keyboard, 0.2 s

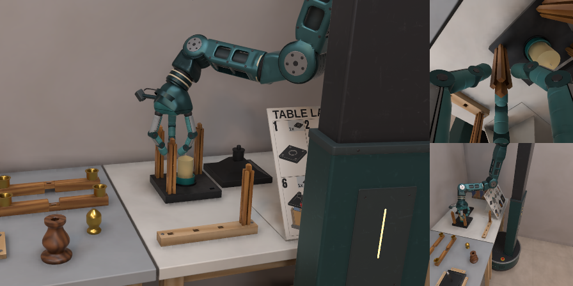R -81 449 1318, 1 100 1, 81 -1 59, 30, tips 0 -23 152, 20 12 152, -20 12 152. Base. Camera 1350, 2 31 95, 100 -5 0

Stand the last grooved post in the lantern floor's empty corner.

-
